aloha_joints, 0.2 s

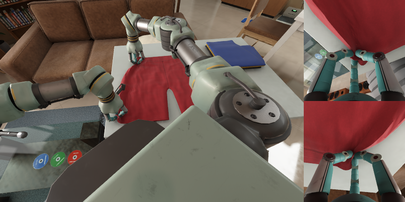R joints 84 35 -97 41 -115 96 122, 624 -414 14, 0 0 -100, 82 57 0, 2, tips 0 -13 144, 6 5 142, -5 5 142. L joints 87 -2 -102 98 -122 92 -57, 377 -110 14, 0 0 -100, -64 -77 0, 5, tips 0 11 144, 9 -5 143, -9 -5 143. Torso joints 253. Base. Head -41 56. Camera 65 -63 531, 42 -36 -83, -66 -75 -1
[1.522, -0.032, -1.787, 1.708, -2.128, 1.610, -0.988, 0.04, 0.000, 0.011, 0.144, 0.009, -0.005, 0.143, -0.009, -0.005, 0.143, 1.473, 0.606, -1.697, 0.715, -2.006, 1.675, 2.131, 0.02, 0.000, -0.013, 0.144, 0.006, 0.005, 0.142, -0.005, 0.005, 0.142, 0.253, 0.000, 0.000, 0.000, -0.722, 0.978]

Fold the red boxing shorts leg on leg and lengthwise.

[1.525, -0.032, -1.786, 1.711, -2.124, 1.614, -0.989, 0.00, 0.000, 0.001, 0.139, -0.004, 0.002, 0.136, 0.003, 0.002, 0.136, 1.472, 0.603, -1.696, 0.708, -2.004, 1.673, 2.127, 0.00, 0.000, -0.002, 0.140, -0.004, -0.002, 0.136, 0.003, -0.002, 0.136, 0.253, 0.000, 0.000, 0.000, -0.722, 0.978]
